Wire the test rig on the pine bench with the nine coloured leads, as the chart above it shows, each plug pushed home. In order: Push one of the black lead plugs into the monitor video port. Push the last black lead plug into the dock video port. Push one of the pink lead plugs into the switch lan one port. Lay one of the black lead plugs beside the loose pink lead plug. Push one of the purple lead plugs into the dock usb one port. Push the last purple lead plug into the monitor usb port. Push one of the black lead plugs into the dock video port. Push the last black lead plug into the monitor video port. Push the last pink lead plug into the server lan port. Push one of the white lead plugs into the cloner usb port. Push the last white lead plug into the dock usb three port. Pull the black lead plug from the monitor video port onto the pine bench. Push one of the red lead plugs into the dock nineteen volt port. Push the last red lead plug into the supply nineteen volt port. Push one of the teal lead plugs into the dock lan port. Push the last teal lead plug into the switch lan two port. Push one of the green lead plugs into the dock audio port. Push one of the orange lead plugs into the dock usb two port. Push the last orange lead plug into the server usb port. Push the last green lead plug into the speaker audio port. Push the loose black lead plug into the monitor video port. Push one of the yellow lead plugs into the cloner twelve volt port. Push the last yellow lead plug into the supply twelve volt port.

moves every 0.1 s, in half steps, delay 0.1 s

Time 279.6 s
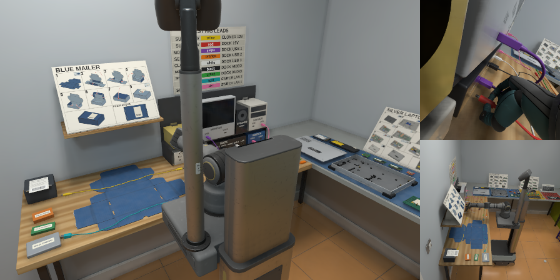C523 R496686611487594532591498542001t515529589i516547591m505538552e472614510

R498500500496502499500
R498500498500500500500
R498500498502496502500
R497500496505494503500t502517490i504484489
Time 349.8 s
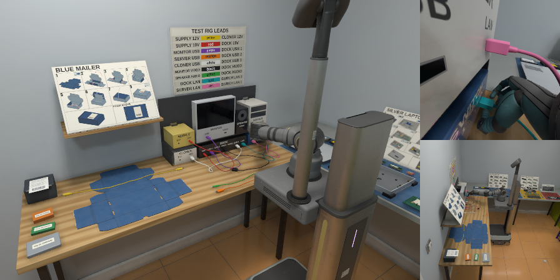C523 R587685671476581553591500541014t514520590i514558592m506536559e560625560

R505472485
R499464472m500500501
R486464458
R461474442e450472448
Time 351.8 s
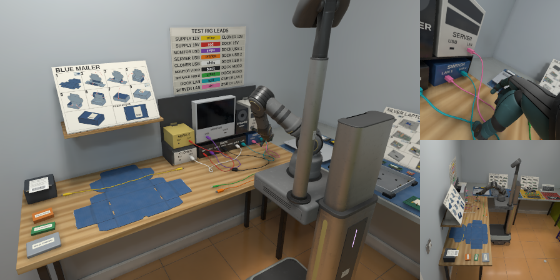C523 R585668622488591538572482567044t513501601i513579602m506536562e559573536

R554506507488466470500
R553506501488466470500
R554504496488466470500
R555502490488466470500
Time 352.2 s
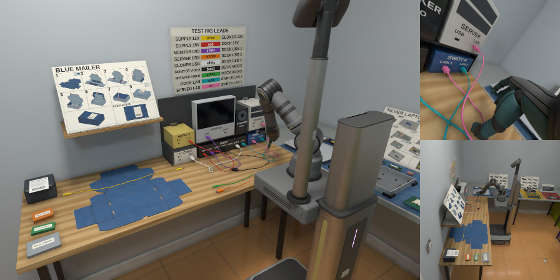C523 R595670623498595530552475582045t513500601i513579602m506536562e568570542

R552502485488466470500
R551502479488466470500
R550500475488466470500
R552500472488466470500
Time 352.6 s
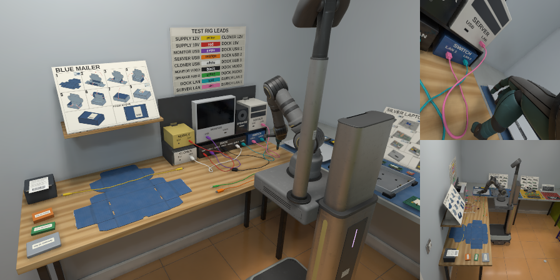C523 R604670620511596525528473592045t513500601i513579602m506536562e574567545

R550500473488466470500
R550502473488468470500
R550500473488468470500
R550500473488468470500
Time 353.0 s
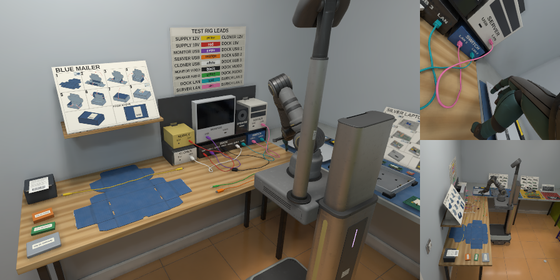C523 R613670615524595522504477597045t513500601i513579602m506536562e578565546

R550502473488466470500
R546510474488466468500
R542518476488466468500
R537530481488468470500
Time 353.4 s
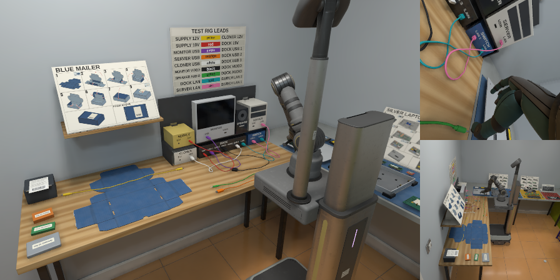C523 R622671610538590522479485597045t513500601i513579602m506536562e580566548

R532538486489470472500
R525544492492472475500
R517542495492476479500
R509540496496484487500e479550532
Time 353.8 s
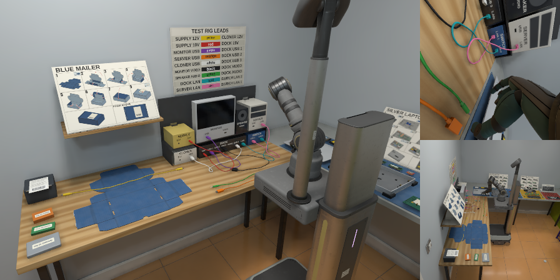C523 R628677607548584525460496592045t513500601i513579602m506536562e578574556

R506536497497492492500
R502524500
R500512502500498498500
hold
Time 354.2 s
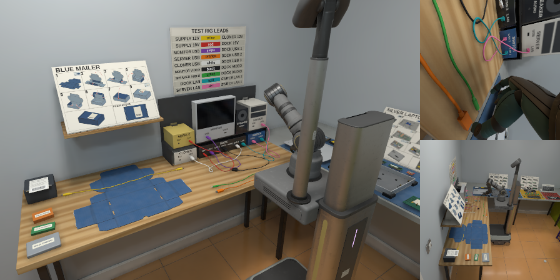C523 R629683607551582526455500589045t513500601i513579602m506536562e575580559

R500500500
hold
hold
R496504511500498500500
R490510524500496500500
